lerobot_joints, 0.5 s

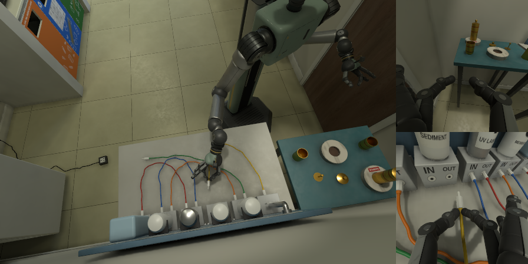R joints -12 18 49 110 -23 -61 112, 415 -709 72, 50 -61 -61, -63 -74 23, 1, tips 0 -13 145, 23 88 141, 0 6 146, -23 77 145. L joints -25 5 47 137 -68 -14 129, 434 317 131, 89 -31 -34, -34 -94 -2, 26, tips 0 23 145, 23 -102 129, 0 -21 147, -23 -100 132. Torso joints 752. Base. Camera 576 -814 1138, -36 17 -92, 53 84 -5
{"right_j1.pos": -12.1, "right_j2.pos": 18.4, "right_j3.pos": 49.3, "right_j4.pos": 110.1, "right_j5.pos": -23.1, "right_j6.pos": -60.7, "right_j7.pos": 111.9, "right_grip.pos": 1, "right_thumb_x.pos": 0.0, "right_thumb_y.pos": -13.1, "right_thumb_z.pos": 144.6, "right_index_x.pos": 23.0, "right_index_y.pos": 87.9, "right_index_z.pos": 140.7, "right_middle_x.pos": 0.0, "right_middle_y.pos": 5.6, "right_middle_z.pos": 146.4, "right_ring_x.pos": -23.0, "right_ring_y.pos": 77.3, "right_ring_z.pos": 145.0, "left_j1.pos": -25.4, "left_j2.pos": 5.0, "left_j3.pos": 46.9, "left_j4.pos": 137.1, "left_j5.pos": -68.2, "left_j6.pos": -14.1, "left_j7.pos": 128.7, "left_grip.pos": 20, "left_thumb_x.pos": 0.0, "left_thumb_y.pos": 22.8, "left_thumb_z.pos": 144.9, "left_index_x.pos": 23.0, "left_index_y.pos": -102.2, "left_index_z.pos": 129.0, "left_middle_x.pos": 0.0, "left_middle_y.pos": -20.7, "left_middle_z.pos": 146.8, "left_ring_x.pos": -23.0, "left_ring_y.pos": -99.8, "left_ring_z.pos": 131.7, "t1.pos": 752.0, "forward.pos": 0.0, "left.pos": 0.0, "turn_left.pos": 0.0}

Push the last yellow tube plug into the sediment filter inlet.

{"right_j1.pos": -4.7, "right_j2.pos": 21.8, "right_j3.pos": 47.9, "right_j4.pos": 100.3, "right_j5.pos": -36.1, "right_j6.pos": -54.3, "right_j7.pos": 109.8, "right_grip.pos": 0, "right_thumb_x.pos": 0.0, "right_thumb_y.pos": 4.9, "right_thumb_z.pos": 135.6, "right_index_x.pos": 23.0, "right_index_y.pos": 88.2, "right_index_z.pos": 141.0, "right_middle_x.pos": 0.0, "right_middle_y.pos": -21.4, "right_middle_z.pos": 130.4, "right_ring_x.pos": -23.0, "right_ring_y.pos": 77.4, "right_ring_z.pos": 144.9, "left_j1.pos": -25.4, "left_j2.pos": 5.0, "left_j3.pos": 46.9, "left_j4.pos": 137.2, "left_j5.pos": -68.2, "left_j6.pos": -14.0, "left_j7.pos": 128.7, "left_grip.pos": 20, "left_thumb_x.pos": 0.0, "left_thumb_y.pos": 22.8, "left_thumb_z.pos": 144.9, "left_index_x.pos": 23.0, "left_index_y.pos": -102.3, "left_index_z.pos": 128.9, "left_middle_x.pos": 0.0, "left_middle_y.pos": -20.9, "left_middle_z.pos": 146.4, "left_ring_x.pos": -23.0, "left_ring_y.pos": -103.2, "left_ring_z.pos": 128.4, "t1.pos": 751.7, "forward.pos": 0.0, "left.pos": 0.1, "turn_left.pos": 0.0}
